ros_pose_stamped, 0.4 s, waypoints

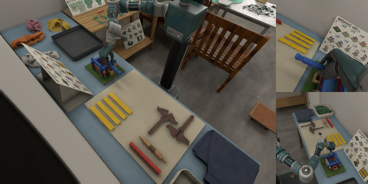R 562 -152 143, 1 22 -98, 100 0 1, 6, tips 15 31 125, 16 60 126, 6 44 72, -9 40 64, -21 40 58. Base. Camera 958 439 835, -44 -36 -82, -70 72 6
pose: {position: {x: 0.5620, y: -0.1517, z: 0.1428}, orientation: {x: -0.702, y: -0.703, z: -0.080, w: 0.077}}
gripper: {position: 0.0056}
thumb: {thumb_x: 0.0152, thumb_y: 0.0311, thumb_z: 0.1245}
index: {index_x: 0.0157, index_y: 0.0596, index_z: 0.1257}
middle: {middle_x: 0.0065, middle_y: 0.0439, middle_z: 0.0721}
ring: {ring_x: -0.0095, ring_y: 0.0400, ring_z: 0.0642}
little: {little_x: -0.0211, little_y: 0.0397, little_z: 0.0577}
base: {forward: 0.0000, left: 0.0000, turn_left: 0.000}

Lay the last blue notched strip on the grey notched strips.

pose: {position: {x: 0.5007, y: -0.2693, z: 0.1563}, orientation: {x: -0.709, y: -0.696, z: -0.081, w: 0.079}}
gripper: {position: 0.0031}
thumb: {thumb_x: 0.0153, thumb_y: 0.0327, thumb_z: 0.1234}
index: {index_x: 0.0165, index_y: 0.0580, index_z: 0.1249}
middle: {middle_x: 0.0064, middle_y: 0.0437, middle_z: 0.0723}
ring: {ring_x: -0.0095, ring_y: 0.0400, ring_z: 0.0641}
little: {little_x: -0.0213, little_y: 0.0398, little_z: 0.0581}
